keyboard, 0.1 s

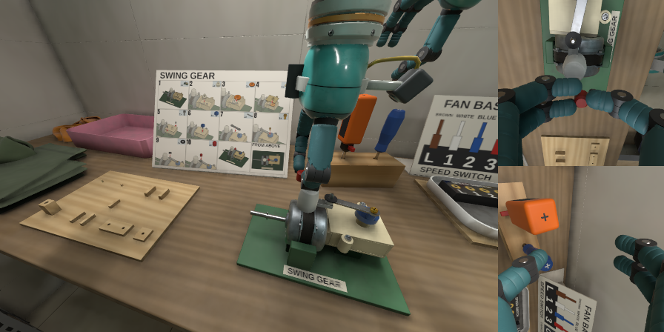R 278 -12 381, 2 77 64, 5 -64 76, 67, tips 0 -43 145, 12 42 147, -12 42 147. L 79 134 185, -1 100 0, -25 -1 -97, 5, tips 0 13 129, 12 -7 130, -12 -11 131. Base. Head 5 32. Camera 287, 0 53 85, 100 0 0

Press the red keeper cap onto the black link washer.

L> d14 f4 s2 e5 x3
